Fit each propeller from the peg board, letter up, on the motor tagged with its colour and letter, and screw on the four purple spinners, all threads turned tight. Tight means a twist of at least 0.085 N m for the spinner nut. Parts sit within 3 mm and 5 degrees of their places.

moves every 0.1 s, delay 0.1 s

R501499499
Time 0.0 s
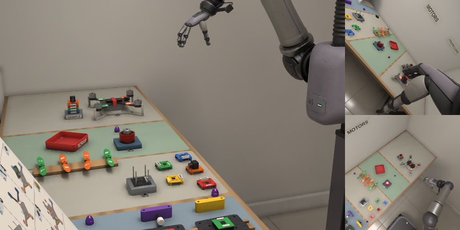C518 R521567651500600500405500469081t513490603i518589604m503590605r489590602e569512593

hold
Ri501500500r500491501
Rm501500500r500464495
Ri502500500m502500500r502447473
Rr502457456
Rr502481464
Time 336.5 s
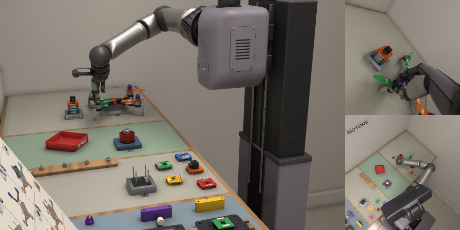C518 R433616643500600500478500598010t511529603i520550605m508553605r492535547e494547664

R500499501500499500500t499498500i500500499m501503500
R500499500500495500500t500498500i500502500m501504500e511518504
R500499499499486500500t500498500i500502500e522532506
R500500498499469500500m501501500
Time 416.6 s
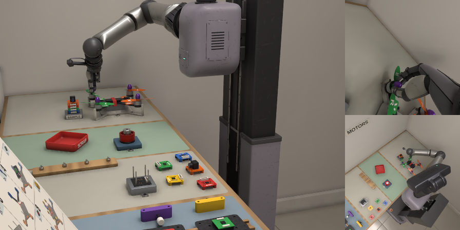C518 R423615679500600499477501597017t516524604i520553605m505554604r492536547e482548704

R501498501501442501500
R501498502502433501500
R501498502502425502500
R501498502502422502500e554504500
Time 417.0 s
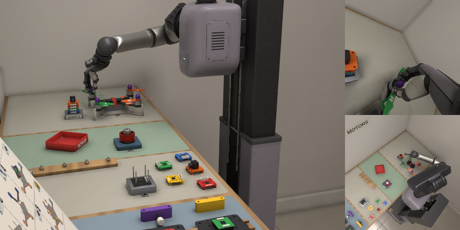C518 R423616678502600498425503566017t515525604i520555605m504555605r492536548e503567707

R500498502501424503500
R500497502501428503500
R499497501500431503500e499486504
R498497500500432503500m501498499
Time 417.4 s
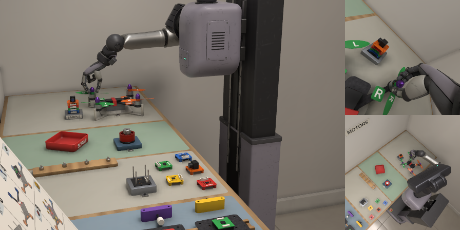C518 R424616679502600500401502490017t515525604i520555605m504555605r492536548e516566707

R498498499499431502500m501497499
R498498498499427502500i499499500
R499498497499423501500m500498499
R500498497498420501500
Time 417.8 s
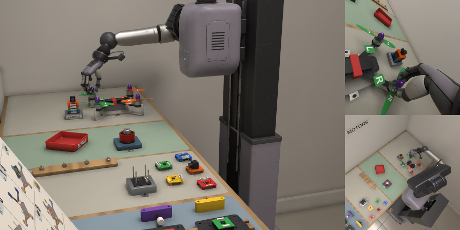C518 R423616679501600501433502426017t515525604i520555605m505554604r492536548e509562708

R500498498498419501500
R500498499499419500500
R500497500499419501500
R499497499500419500500m500501501
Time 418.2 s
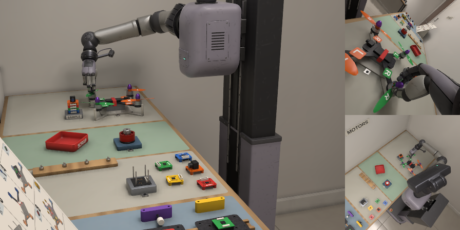C518 R423616679500600501513501401016t515524604i519554605m505552603r492536548e488552706

R499497498499426500500
R500498498499448499500m499500501
Rt499500500m500501500r500499501
Rt498499500i501501500m500501500r500499504
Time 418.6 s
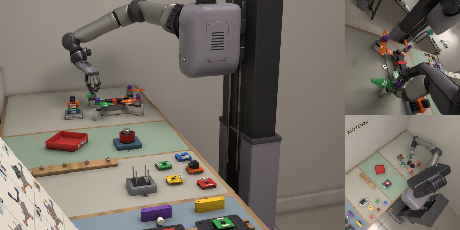C518 R423615679499600500580501440017t515524604i519554605m505553605r492536548e469542696

Rm501502500r500499504
Rr500499504
Rr500499503
Rt499504500i500496500m500496500r500499503
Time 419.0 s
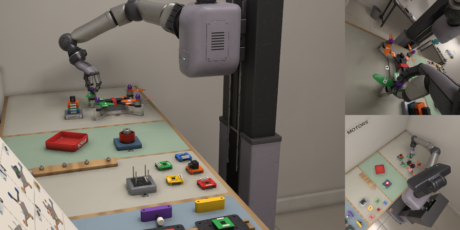C518 R423615679500600500586500448019t514524604i520555605m505555605r492535552e467541695

R500499499
R500499499500501501500
R500499499500504500500t500503499i499501500m500501500
R501499499500514500500t500507498i499499499m500499499r500500498
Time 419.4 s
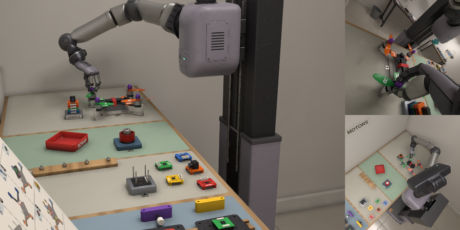C518 R423615679500600500585500448014t513526605i520552605m505552605r492534555e467541695

R501499499500536500500t501510497i499497499m500497499
R501499499500557501500t500508498m500497499r500500497
R502499499500571500500t500506498
R502499499500578500500r500500498
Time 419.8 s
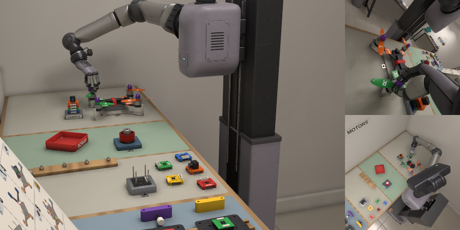C518 R423615679500600501566501425012t512528604i520552605m505552605r492534553e473543699

R501500498499580500500t502506498i500496499m500497499r500500498e575555523
R500499498499581500500t503508498m500496498r500500498
R500499499499582501500t503509498r500500498
R500498499499581501500t503510497i499497499r500500498
